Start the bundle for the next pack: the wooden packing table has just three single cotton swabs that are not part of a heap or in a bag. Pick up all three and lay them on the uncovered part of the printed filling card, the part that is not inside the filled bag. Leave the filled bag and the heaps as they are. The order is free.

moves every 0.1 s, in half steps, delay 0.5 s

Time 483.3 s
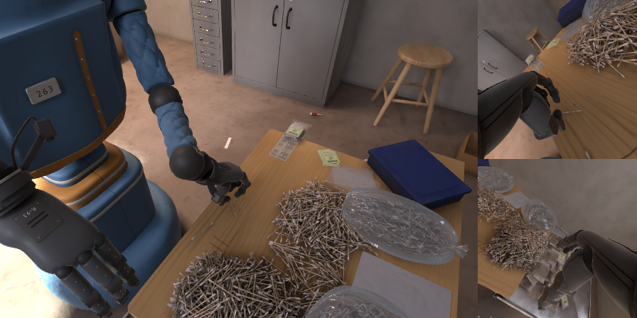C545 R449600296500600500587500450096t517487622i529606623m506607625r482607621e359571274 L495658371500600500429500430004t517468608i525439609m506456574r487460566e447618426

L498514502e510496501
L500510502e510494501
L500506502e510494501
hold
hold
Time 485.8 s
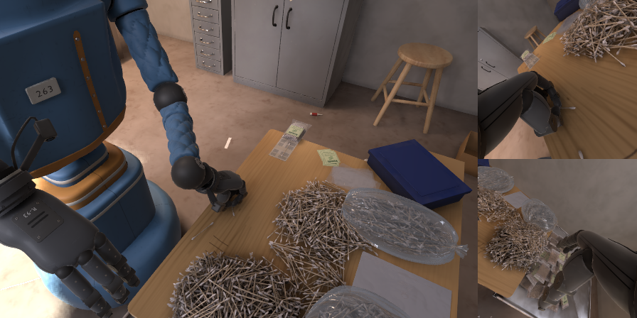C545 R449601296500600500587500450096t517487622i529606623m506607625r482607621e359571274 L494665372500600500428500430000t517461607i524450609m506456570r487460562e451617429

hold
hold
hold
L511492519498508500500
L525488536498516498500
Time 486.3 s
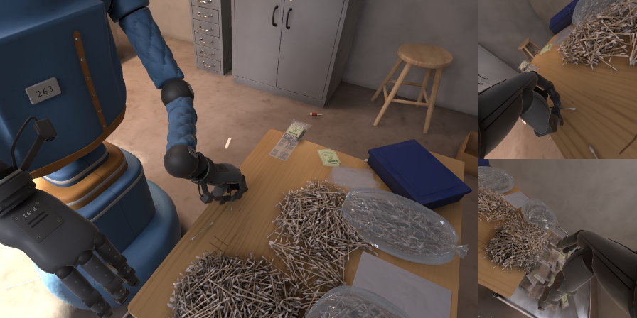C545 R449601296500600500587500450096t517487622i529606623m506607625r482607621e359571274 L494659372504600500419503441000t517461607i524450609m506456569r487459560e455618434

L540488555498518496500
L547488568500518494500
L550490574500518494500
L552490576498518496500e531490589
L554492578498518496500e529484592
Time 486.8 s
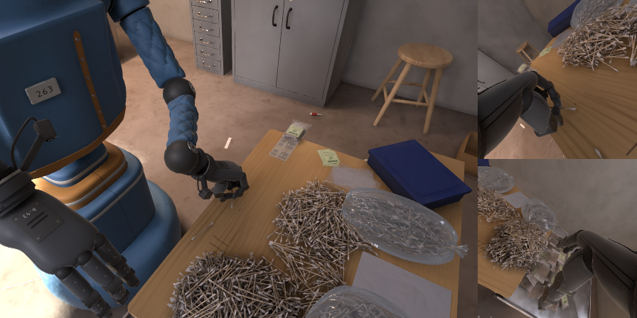C545 R449600296500600500587500450096t517487622i529606623m506607625r482607621e359571274 L497658375505600499416503446000t517461607i524450609m506456569r487459560e457618439

L554494578498518496500e523480590
L552496576498518494500e517478588
L552498576500518494500e514472585
L554500576500518496500
L554502576498518496500
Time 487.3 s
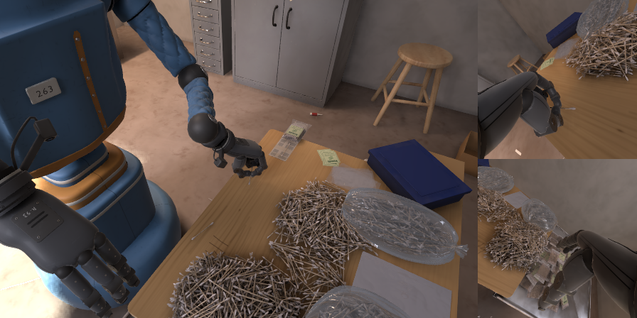C545 R449600296500600500587500450096t517487622i529606623m506607625r482607621e359571274 L511656395509600497408507462000t517461607i524450609m506456569r487459560e464617464

L551508574498518496500
L547512570498518494500
L538518555498518494500
L527524540500518496500e501476534
L514526523500518496500
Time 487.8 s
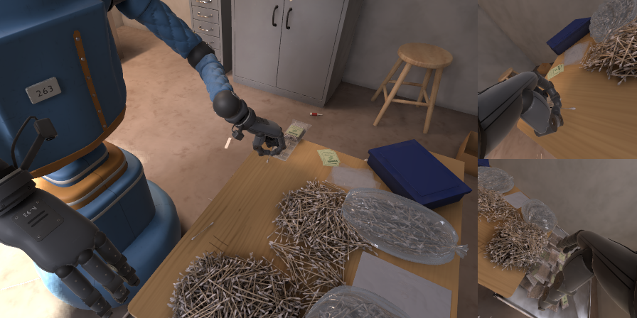C545 R449600296500600500587500450096t517487622i529606623m506607625r482607621e359571274 L526656416513599494403511478000t517461607i524450609m506456569r487459560e467609488

L505522508498516496500
L498516502
L498506502500502498500
L498502500
hold
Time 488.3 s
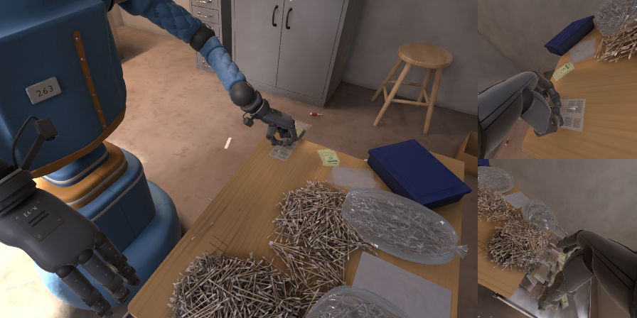C545 R450600296500600500587500450096t517487622i529606623m506607625r482607621e359571274 L536662429515598491401515496000t517461607i524450609m506456569r487459560e467602501

hold
L498496500
hold
hold
L498496500
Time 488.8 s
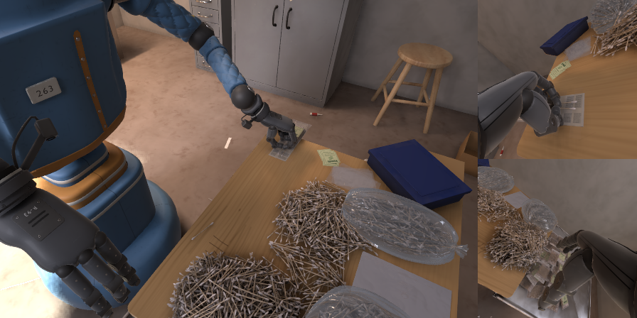C545 R450600296500600500587500450096t517487622i529606623m506607625r482607621e359571274 L536665429516598490401516500000t517461607i524450609m506456569r487459560e466602501

hold
hold
L498498500
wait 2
L498496502t500499500i500502499
L498494500t501500500i500501500
Lt500501500i500499500
L500494500t500502500i500498500
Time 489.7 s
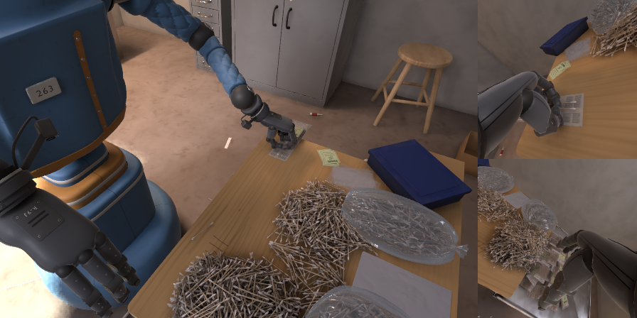C545 R450600296500600500587500450096t517487622i529606623m506607625r482607621e359571274 L536665429516598490401516500000t517461607i524450609m506456569r487459560e466603501

Lt500503500i500497500
L498494502t500505500i501494500m500500501r500500501
L498490502t500507500i501491500m500500503r500501503
L498484500t500505500i501492500m500500505r500501505
L491472489502504502500
L482464477502508502500m500500503r500500503
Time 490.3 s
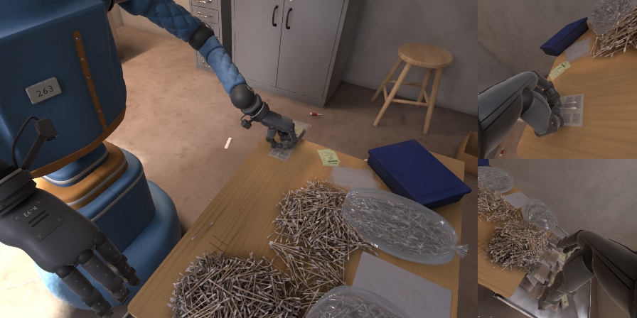C545 R450600296500600500587500450096t517487622i529606623m506607625r482607621e359571274 L536665429516598490401516500000t517462607i524448609m506456569r487459560e466602501

L467466455502508502500m500500502
L451470436504508504500r500500501e513514467
L440476423504508504500
L436480417504510504500
L434486413504510504500
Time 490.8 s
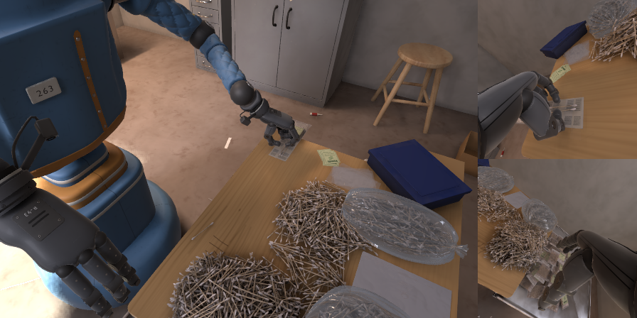C545 R450600296500600500587500450096t517487622i529606623m506607625r482607621e359571274 L534659426515598491401516502004t517468607i525439609m506456573r487460565e467601502

L434490413504510504500e501532428
L434494413504508504500e502528426
L434494415502508504500e498526422
L434496415502510504500e492524419
L434500415504510504500e488522417
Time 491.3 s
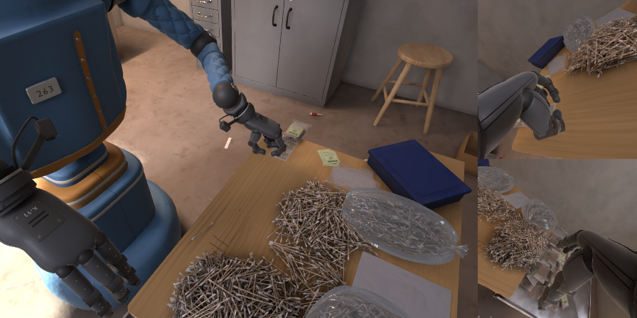C545 R450600296500600500587500450096t517487622i529606623m506607625r482607621e359571274 L518654405511599493401511511005t517469607i525439609m506456575r487460566e469608489

L434500415504508502500e487518413
L434502415504508504500e482514414
L434504415502510504500e478510414
L436508417502510504500e476506418
L444508425502508504500e478500426
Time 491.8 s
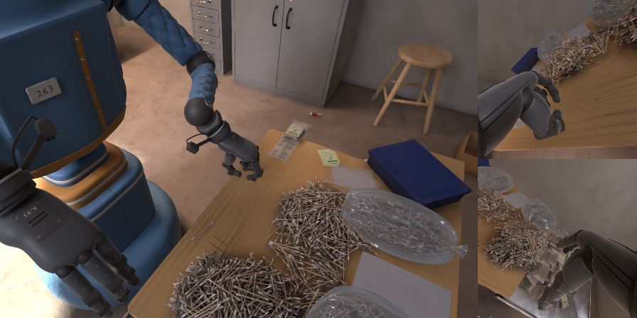C545 R449600296500600500587500450096t517487622i529606623m506607625r482607621e359571274 L500653381506600495402507520005t517469607i525439609m506456575r487460566e467615467

L453508438502508504500
L465506457502510504500
L480504474502508502500
L491502489502504502500
L496500498
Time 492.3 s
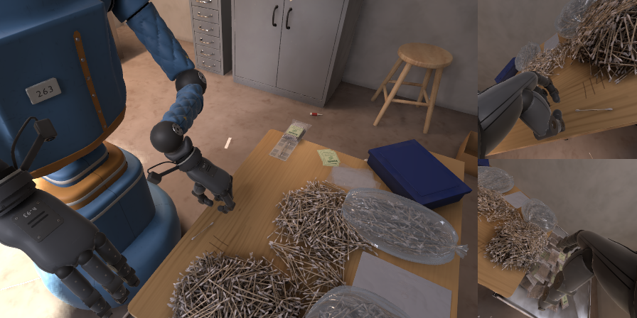C545 R449600296500600500587500450096t517487622i529606623m506607625r482607621e359571274 L482656358502600498404503528005t517469607i525439609m506456575r487460566e461617445

hold
hold
hold
hold
L500498504
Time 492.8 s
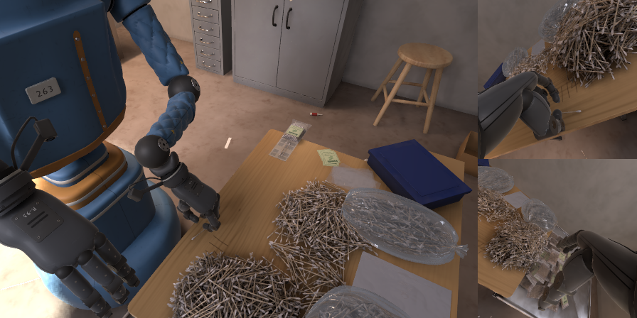C545 R449600296500600500587500450096t517487622i529606623m506607625r482607621e359571274 L477657351500600500406500534005t517469607i525439609m506456575r487460566e459617438

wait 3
L502508504
L502520504
L500524504
L500522502
L500520502
L498516502
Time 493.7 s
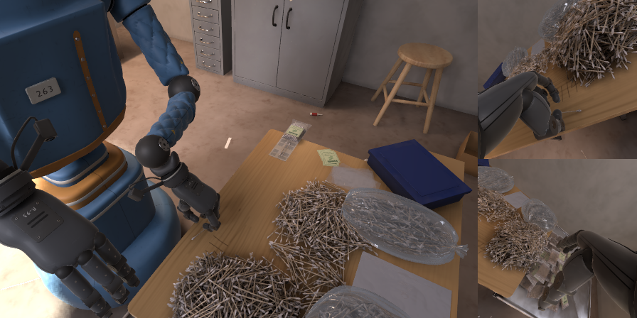C545 R449600296500600500587500450096t517487622i529606623m506607625r482607621e359571274 L477658351500600500406500534005t517469607i525439609m506456575r487460566e459617439

L498510502
L500506502
hold
hold
hold
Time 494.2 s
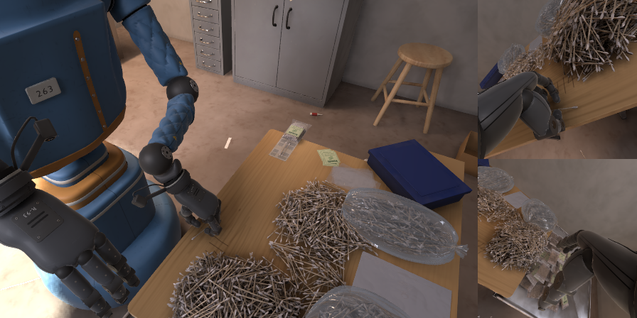C545 R449600296500600500587500450096t517487622i529606623m506607625r482607621e359571274 L477665352500600500406500533005t517469607i525439609m506456575r487460566e457618439

Lt500495500i499505500
hold
hold
Lt500497500i499505500
Li499505500
Lt500497500
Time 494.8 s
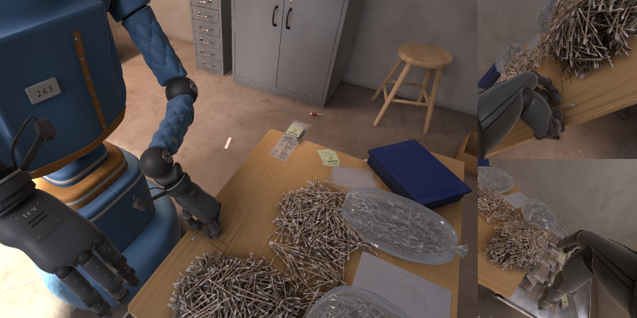C545 R449600296500600500587500450096t517487622i529606623m506607625r482607621e359571274 L477666352500600500406500534003t517468607i525440609m506456575r487460566e457619439

Lt500497500i500503500
Lt500496500
L500494502t500496500
L500488502t501499499i500502499
L500480502498498498500t501498498i500504497m500500498r500500499
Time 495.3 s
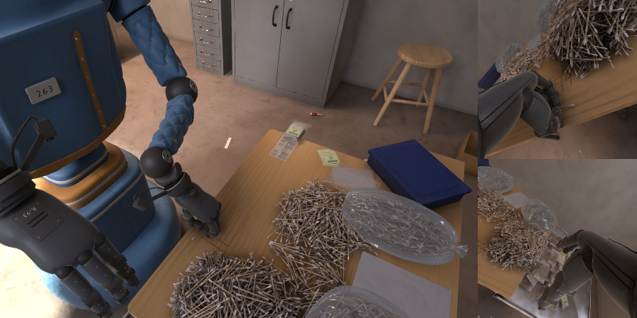C545 R449600296500600500587500450096t517487622i529606623m506607625r482607621e359571274 L477666352500600500406500534000t517463607i524448609m506456575r487460566e457619439

L498474502498496498500m500500497r500500497
L498472504496494498500i500504498e506496494
L498474502496490496500m500500497r500500497
L500482502496490496500m500500497r500500497
L498490502t501497499m500500497
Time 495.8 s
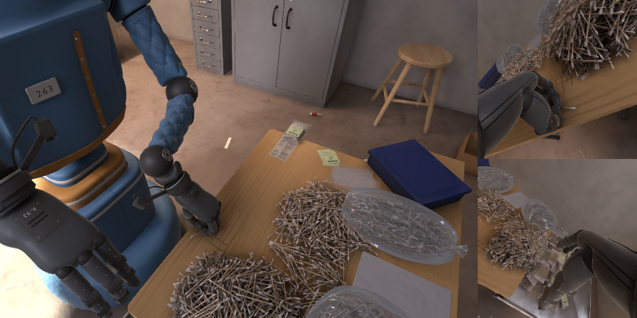C545 R449600296500600500587500450096t517487622i529606623m506607625r482607621e359571274 L477664352500600500406500533000t517460607i524449609m506456574r487460566e457618439

hold
hold
hold
L511494519500498498500
L525490538498494498500
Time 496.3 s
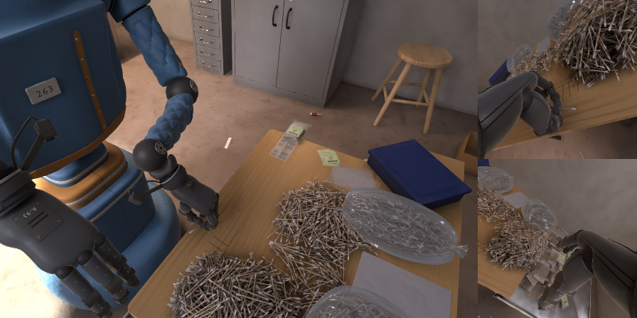C545 R449600296500600500587500450096t517487622i529606623m506607625r482607621e359571274 L477659352503600497404504526000t517461607i524450609m506456570r487460561e457618439

L538490557496494498500
L547490570498494498500e525498564
L554490578498492498500e529494570
L556490581498492496500e524492574
L556492583498494496500e520488576
L556492582498494498500e518484578
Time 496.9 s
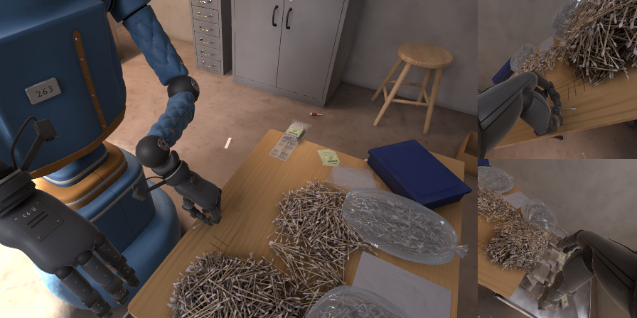C545 R449600296500600500587500450096t517487622i529606623m506607625r482607621e359571274 L481658357504600496403505524000t517460607i524450609m506456569r487460561e459619446

L556494582498494498500e516482575
L556496582496494498500e514480573
L556496581496492496500e511476571
L554498582498492496500e507472569
L556498582498494498500e505470567
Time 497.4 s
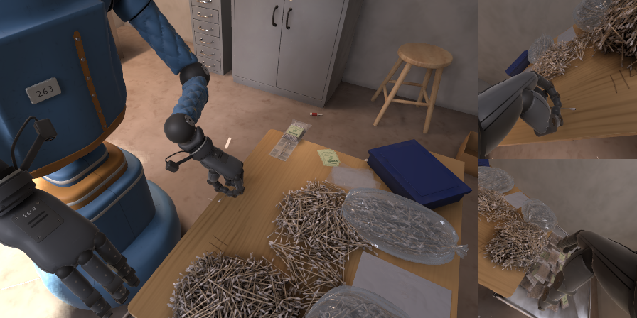C545 R449600296500600500587500450096t517487622i529606623m506607625r482607621e359571274 L496656379508600495402508518000t517460607i524450609m506456569r487460561e465616467

L556500582498494498500e503468564
L556502581498494496500e504466558
L554504580498494496500
L552508578496492498500
L549512574496492498500
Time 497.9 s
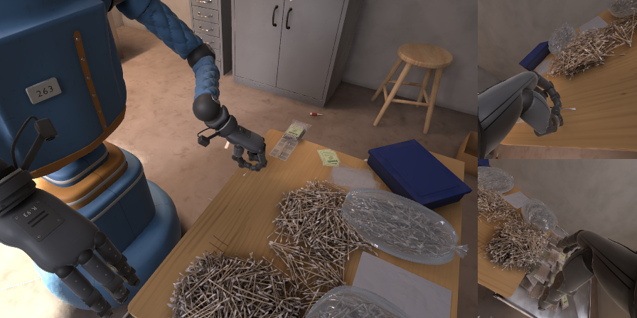C545 R449600296500600500587500450096t517487622i529606623m506607625r482607621e359571274 L512656401511599493401511511000t517460607i524450609m506456569r487460561e468609488

L540518559498494498500
L527524542498494496500
L514524523498494496500
L503520510498494498500
L500514502
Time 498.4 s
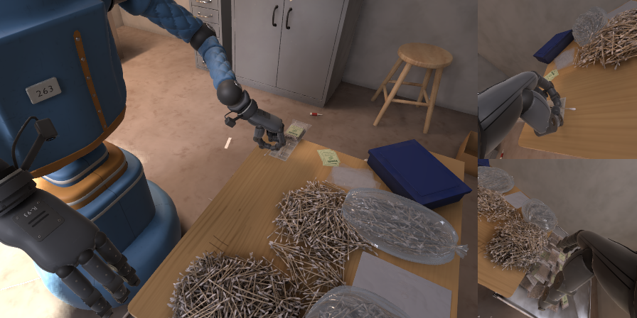C545 R449600296500600500587500450096t517487622i529606623m506607625r482607621e359571274 L527658423513599491401514504000t517460607i524450609m506456569r487460561e467600502

L498508500
hold
hold
hold
hold
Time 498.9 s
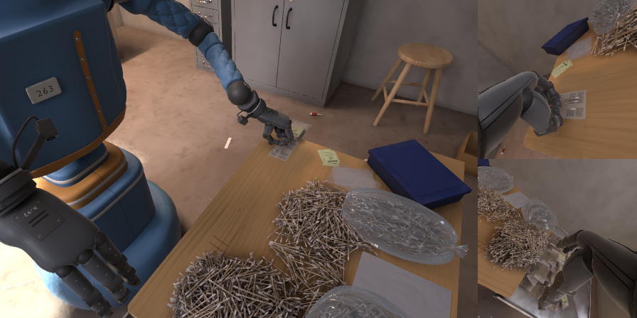C545 R450600296500600500587500450096t517487622i529606623m506607625r482607621e359571274 L533664431516598490401516499000t517460607i524450609m506456569r487460561e465601504

hold
L498498498
Le506498494
hold
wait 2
Lt500498500i500502499
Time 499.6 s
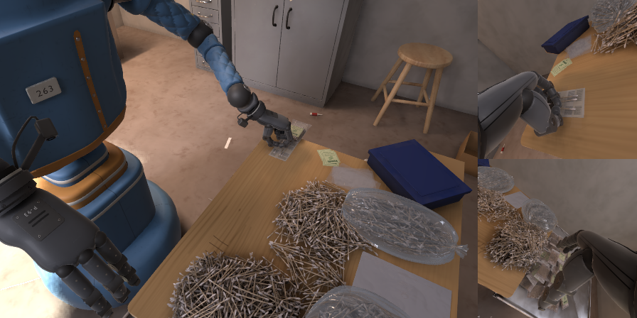C545 R450600296500600500587500450096t517487622i529606623m506607625r482607621e359571274 L533665431516598490401516499000t517460607i524450609m506456569r487460561e465602503

L498494500t500500501i500501500
Lt500501500i500499500
L500494502t500502500i500498500
L500494502t500503500i500497500
L498492500t500505500i500494500m500500501r500500501
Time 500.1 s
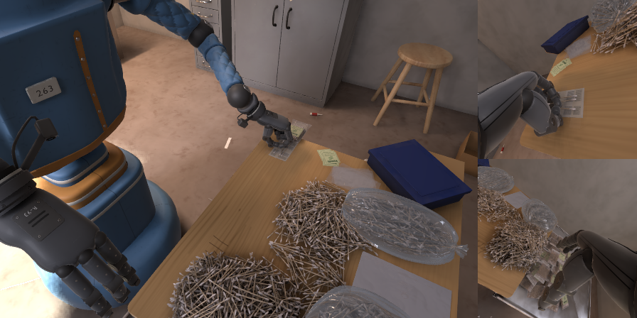C545 R450600296500600500587500450096t517487622i529606623m506607625r482607621e359571274 L533665431516598490401516499000t517460607i524450609m506456569r487460561e466601503

L498490500t500510501i501489500m500500503r500500503
L498484500t500514501i501485500m500500505r500500504
L498468502t500518500i501483500r500500504
L496452504t500514500i501485500m500500503
L487432511r500500502
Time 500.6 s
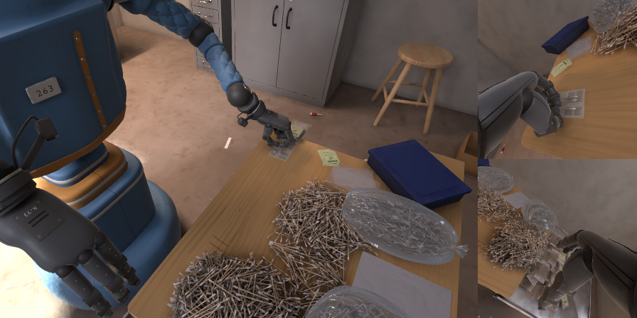C545 R450600296500600500587500450096t517487622i529606623m506607625r482607621e359571274 L533664431516598490401516499000t517463608i524447609m506456569r487460561e466601504

L477418518m500500501
L466414525e507446541
L458420531
L455430535
L455444535
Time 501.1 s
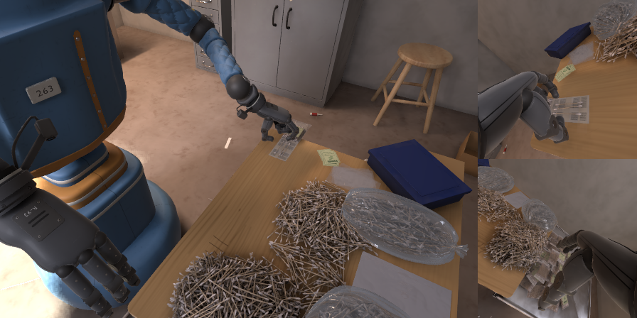C545 R450600296500600500587500450096t517487622i529606623m506607625r482607621e359571274 L532654432516598490401516499026t517483608i527425609m506456574r487460566e467596507

L466460525
L477476516
L487488509
hold
hold
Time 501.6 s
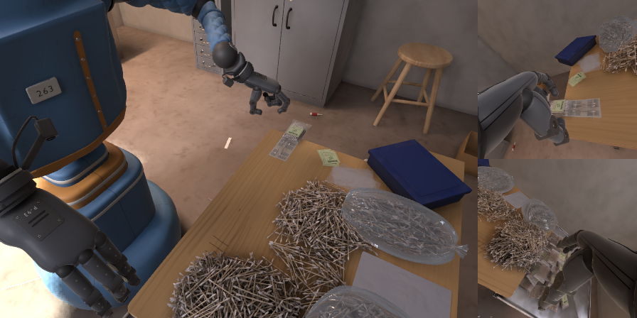C545 R449600296500600500587500450096t517487622i529606623m506607625r482607621e359571274 L521634440517598490401517499028t517484608i527423609m506456575r487460567e466579520

hold
hold
hold
hold
hold
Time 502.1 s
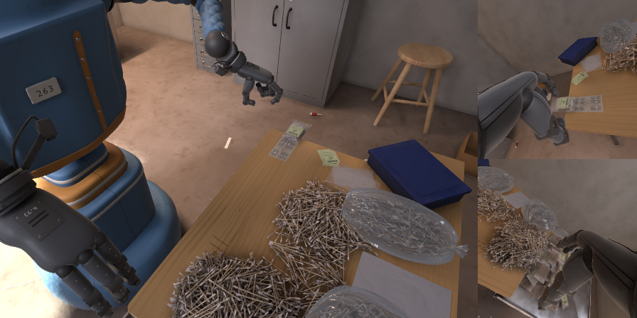C545 R450600296500600500587500450096t517487622i529606623m506607625r482607621e359571274 L518631442516598490401516499028t517484608i527423609m506456575r487460567e466574522

hold
hold
hold
hold
hold
